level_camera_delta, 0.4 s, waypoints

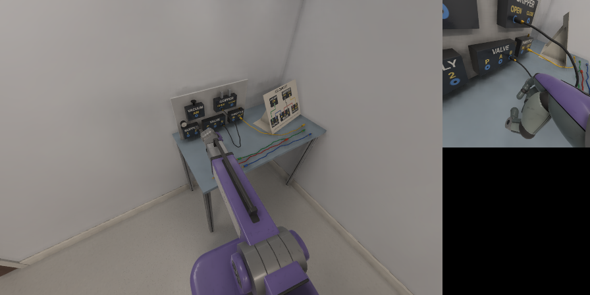R -63 710 735, -32 91 25, 68 4 73, 6, tips 17 30 104, 18 66 105, 6 36 87, -9 32 78, -19 32 70. Base. Camera 775, 0 72 70, 100 0 0

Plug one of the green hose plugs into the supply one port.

R559504435497441502499t499499500i500499501m500500500r500500499l501500500 B500500500
